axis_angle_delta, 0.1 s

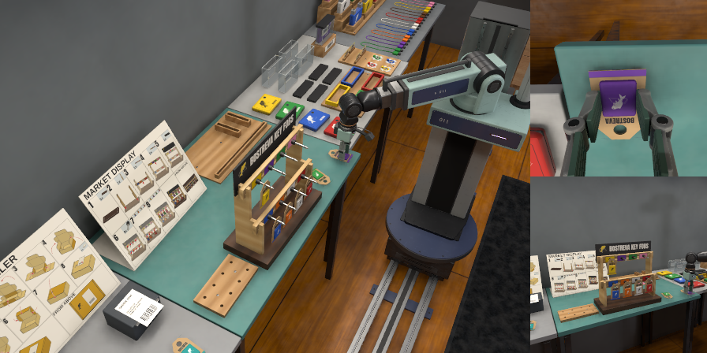R 382 -373 823, -1 0 -100, 100 2 -1, 35. Base. Camera 1893 95 2148, -64 -35 -68, -48 88 0

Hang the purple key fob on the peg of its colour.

position: 0.0 0.0 0.3; gripper: 2.9
base: 0.0 0.0 0.0
